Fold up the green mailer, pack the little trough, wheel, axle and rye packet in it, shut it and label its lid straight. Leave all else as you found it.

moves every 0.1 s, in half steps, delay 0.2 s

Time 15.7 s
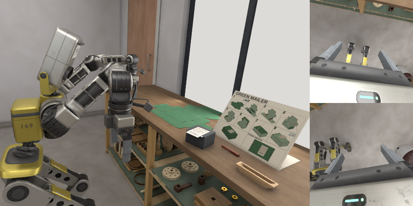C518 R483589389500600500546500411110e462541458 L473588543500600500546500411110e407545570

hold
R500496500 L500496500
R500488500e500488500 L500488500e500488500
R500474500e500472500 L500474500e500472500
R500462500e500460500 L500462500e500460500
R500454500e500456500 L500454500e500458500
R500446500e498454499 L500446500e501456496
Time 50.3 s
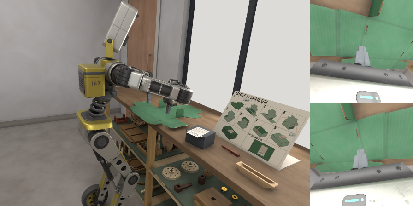C518 R532625571492599514551517416000e544569489 L494625631509599487551484416000e421565667

R468514409491500496500 L404514515509500505500
R471514414491500496500e482488440 L410512513509500505500
R481508448 L444508507
R494502483 L481502504
hold
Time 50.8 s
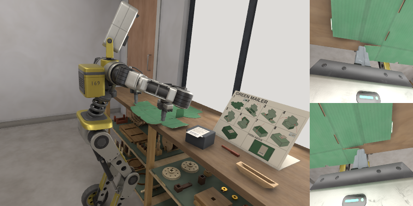C518 R524628549496600507552508415000e540567474 L472629634505600494552492415000e404562667

hold
hold
R500500500
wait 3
R498530499 L500534496
R496556500498498499500 L500562489
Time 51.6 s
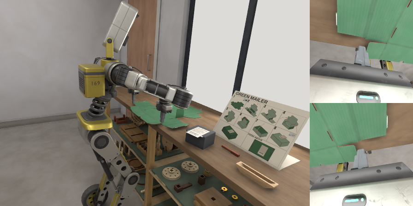C518 R523629546496600506552507415000e540567473 L469629635504600494552493415000e402562667

R491544507 L504548484
R490512515502500501500 L508512484
R490488515506500502500 L508486484496500499500
R492472514507500505500 L510474485493500495500
R488464521512500507500 L515462478486500491500e493482502
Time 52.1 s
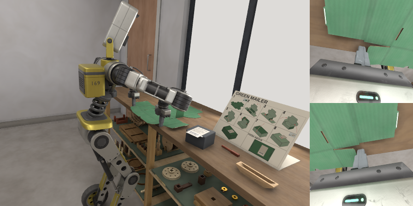C518 R522636548496600506553507415000e540571475 L470637632504600494552493415000e405566667

R482462532517500511500 L521456467481500488500
R471460547519500512500 L529456451481500488500
R462464560519500512500 L537462441483500489500
R461478564 L538478440489500494500
R465492559 L535494441
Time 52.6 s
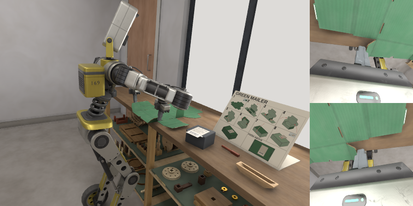C518 R518627554490598517551520416000e540569475 L474627625511598483551480417000e405563667

R466512556e511518566 L534514444
R467532552e506520562 L533532448
R474550541e498528551 L525548456
R482558532 L519556467
R489538517 L511538483
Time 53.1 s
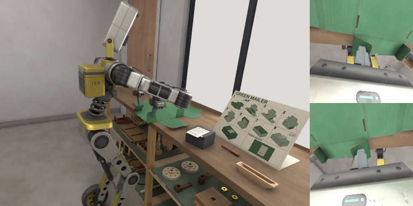C518 R508628570487597522551525417000e543573491 L484628610513597478551475418000e420569667

R496510505 L502506494e506498500
R499484502 L500460500502500501500e506476507
R500468500500498500500 L500420506506502502500e509460510
R501458498498500499500 L502408511507504503500
R501456496496500499500 L503420514507510503511
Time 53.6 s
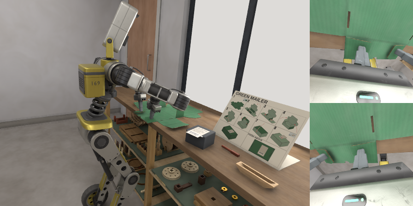C518 R506634574487597521550525417000e542577496 L486632605513597479551475418000e426571665

R503456499 L507450515506522502500
R503458499498500499500 L510478514506532500520
R502458494496500499500 L513492516507536498500
R501460492497500497508 L513494518507536498509
R503472493498500493500 L514496518507536498500
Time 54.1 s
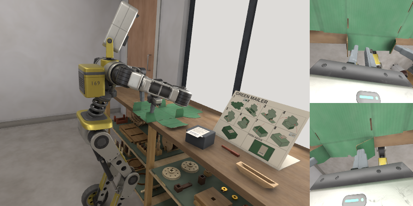C518 R506623574488597520551523417000e544572498 L488615609509598484538481409020e429563666

R505486491500502489511 L514498518507536498509
R505494491501502487500 L514498520507536498500
R505496491501502485507 L514496520507536498508
R503498493501500485500 L516496519507538498500
R505500493501500485506 L516498519507538498509
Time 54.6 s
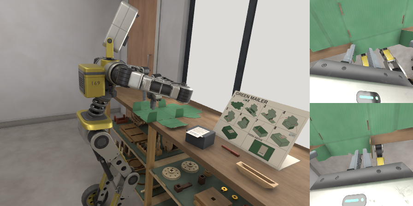C518 R507616571495598518552518416011e545568498 L491614614506599488505487401038e432562666

R505500491501502485500 L516498519507536498500
R505500491502502484507 L514496520508536497509e510490497
R504502491502500484500 L514496520508536497500e510488497
R504502491501502485506 L514498518507536498509e506490500
R504502489501502485500 L516498519507536498500
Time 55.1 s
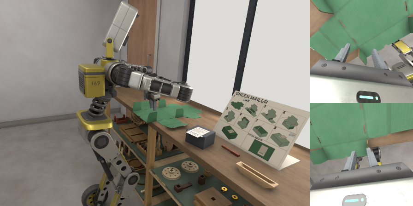C518 R508616569510597520553512416031e545567500 L495613619504600493470494405064e435560665

R504500489501500485506 L516496519507536498508
R505500491501502485500 L516496521507536498500
R505500491503502486507 L516496519507536498509
R504502489501502485500 L516498519507536498500
R504502489501502485506 L514498518507538498509
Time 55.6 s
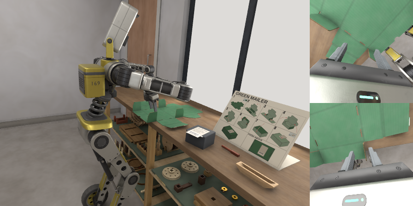C518 R509616567523595521553506416043e545567501 L500612624504600498440500420081e437558665

R505502491502500484500 L516496521507538498500
R504500491501500485500 L514496518507534498500
R503500493501502492500 L509498510505520498500
Re501492503 L503500503
R500500500500500500500
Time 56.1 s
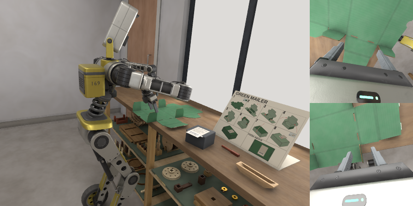C518 R511616564537590523553500415056e545567504 L504611630505600503415506447099e439557664

hold
hold
hold
R499514502506500489500
R500528506512502479500
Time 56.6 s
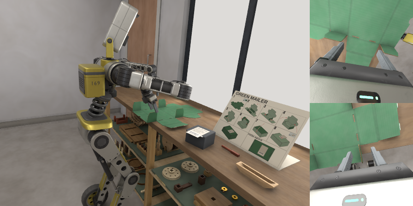C518 R511616564537590523552500415056e545566504 L504611630506600504415507448099e439557664

R497532507514502473500
R497530507514502473500
R497530507516500476500
R497526507515500478500
R499516504510500485500
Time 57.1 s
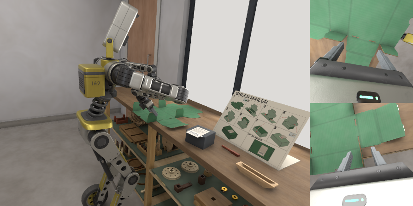C518 R510623565554578532551499414056e543573510 L504611630506600504415507448099e439557664

R499506502
hold
R500500500500500500460
R500500500500500500460
R500500500500500500461
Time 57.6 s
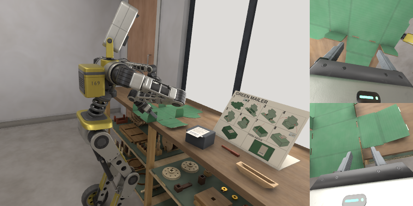C518 R510626566561570536551500414054e540578513 L504611630506600504415507448099e439557664

hold
R500500500497500503500 L499500502
R506496502491500514500 L500500506500502500500
R511494506484500526500e517468472 L499500513500504500500
R514494508482500532500e517462468 L500500511
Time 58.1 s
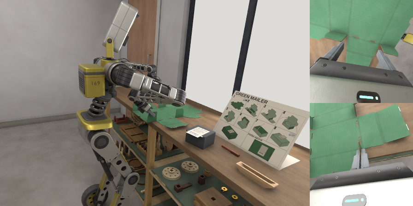C518 R510626566560572535551500414002e540578513 L504611630506600504415507448099e439557664

R514494508481502533500e514466469
R514496508481502533500
R514498508480500535500
R514500508480500535500
R514500509481500533500
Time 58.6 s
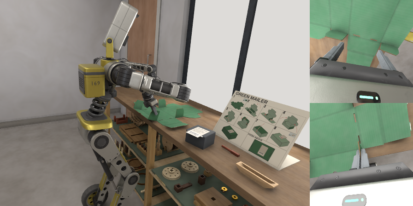C518 R514624568536591521551500414002e544570506 L504611632506600503414507449099e438557665

R514502509481500533500
R514502509480500535500
R514504508478500535500
R512504507479500533500
R512506507481500533500
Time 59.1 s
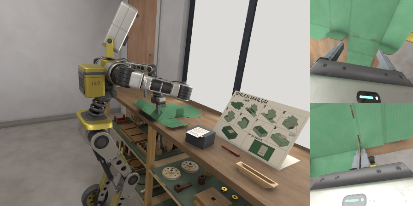C518 R518624571505600504551500414002e545567503 L504611632506600503414507449099e438557665

R512508507481502533500
R512510507479500533500
R512510507479500533500
R512510507482500532500
R512510507482500532500
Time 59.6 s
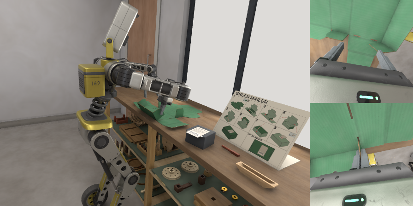C518 R521626573475596485551500414002e544569508 L504611632506600503414507449099e438557665

R511512506482500532500
R511514506480500531500
R511514506482500530500 L500510500503500493500
R509514505484500524500 L500520500508500486500
R505510504491500514500 L498526499512500481500
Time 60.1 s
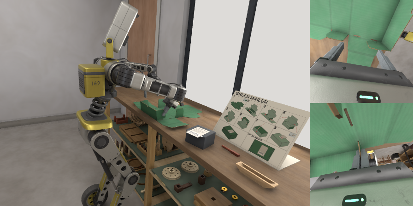C518 R525629575446578468551500414002e539574523 L504612632508600504414509449099e437557665

R502504501497500503540 L498524499513500477500
R501502498500500500540 L497516497510500485500
R500500500500500500539
L498512499500500500500
R501500503
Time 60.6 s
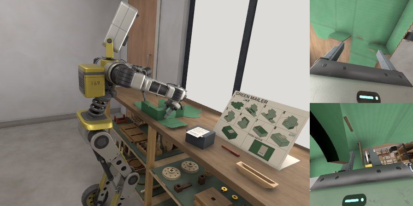C518 R525630575441573465551500414044e537575527 L504615632522597513417525451098e433559666

R502500501 L498512499
R506496502501500498500
R527480514506500489500e506474500
R549464529512500479500e510458508
R563466537516500474500e508458514
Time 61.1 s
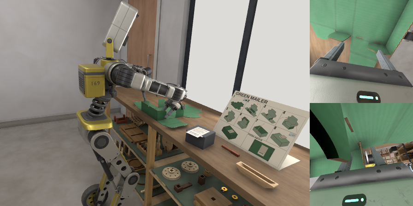C518 R526630576442574465551500414055e537575527 L504615632521597512417525451099e433559666

R568480541516500474500e500466522
R574498541514500473500
R575510544514500473500
R577516544516500474500
R574516543516500476500
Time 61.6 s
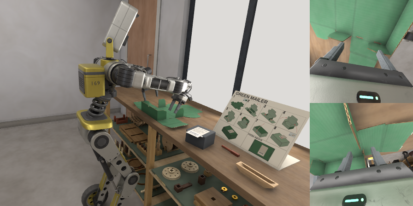C518 R544624586462589477551500414055e538566532 L504615632521597512417525451099e433559666

R546512526508500484500
R518506509503500493500
hold
hold
R500502506
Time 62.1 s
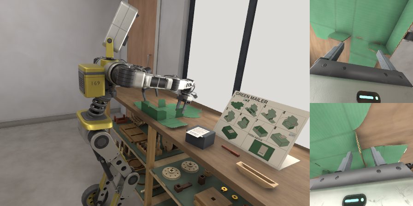C518 R556627593475596485551500414055e533564540 L504615632521597512417524451099e433559666

R499500508500498500500
hold
R501500503
R502502501500500500460
R499502502500500500460
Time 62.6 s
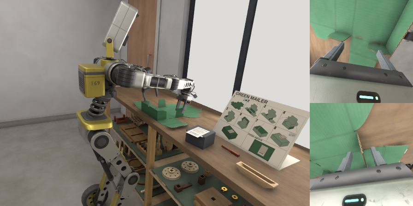C518 R556627594475596485552500415055e533564541 L504615632521597512417524451099e433559666

R500500500500500500460
R500500500500500500477
hold
hold
R500500500501500498500
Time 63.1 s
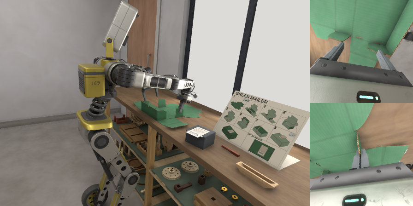C518 R556627594475596485552500415002e532564541 L504615632521597512417524451099e433559666

R498498499506500489500
R495496496512500481500
R493494495514500475500e538488427
R491494495517500472500e533484429
R490494492518500468500
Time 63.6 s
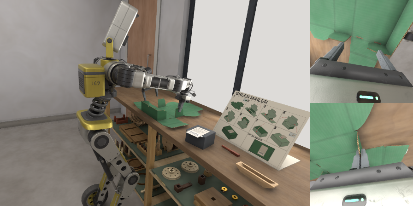C518 R555626593484598491552500414002e537564534 L504615632521597512417525451099e433559666

R488496491519500467500
R488496491519500467500
R488498491518500468500
R488500491518500468500
R488500491518498468500
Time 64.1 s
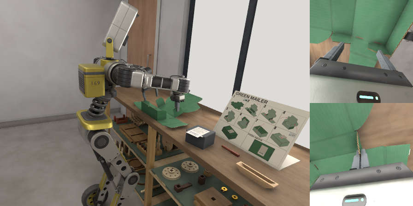C518 R552624591513599508551500414002e544561517 L504615632521597512417525451099e433559666

R488502491518498468500
R488504493518500468500e502504477
R488506493518500468500e501504485
R488506491518500470500
R489506494514500475500
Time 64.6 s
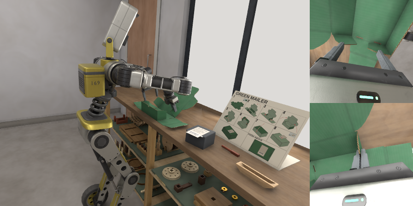C518 R548624589541588525552500414002e545561508 L504615631521597512417525451099e433559666

hold
hold
R500504500
R500504500500500500500
hold
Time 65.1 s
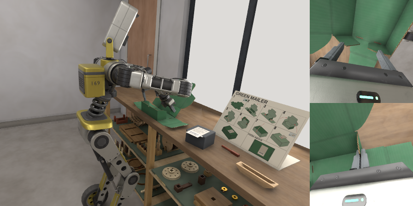C518 R546624588553579532552500414002e545563506 L504615632521597512417524450099e433559666

hold
L499522502494498511500
L501528503488498521500
L501526503492498516500
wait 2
R500504500500500500524
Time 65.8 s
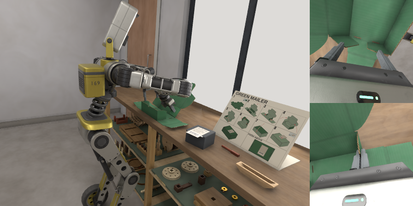C518 R546624588553579532552500414002e545563506 L504616632512599507415514449099e436559665

hold
hold
hold
R501500503497500501500 L494518498
R502502501491500512500
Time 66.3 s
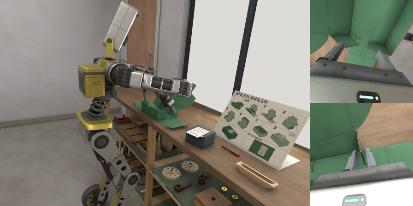C518 R546625588553579532552500414026e545563506 L505616632513599508416515449099e436559665

R502504501484500524500 L494518498496500505500
R500504500482500530500 Le503500499
R497504501482500530500
R500502500482500530500
R500502500482500532500
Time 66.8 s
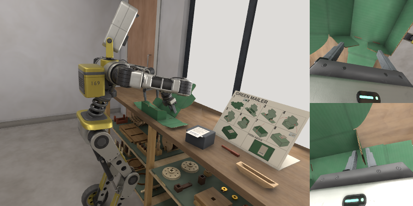C518 R546625587541588524552500414026e545561507 L505616632513599507416515448100e436559665

R498502499482500532500
R498502499482500530500
R497502501482500530500e496498528
R498502499482500530500
R498498499482500530500
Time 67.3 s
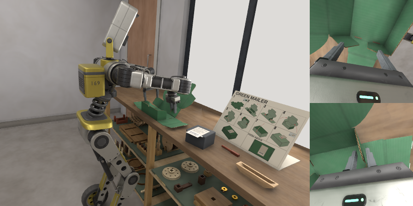C518 R545625587514599509552500414026e545561512 L505616632513599508416515448100e436559665

R498500499482500530500
R498500499482500530500
R498498499483500528500
R500498500489500517500
hold
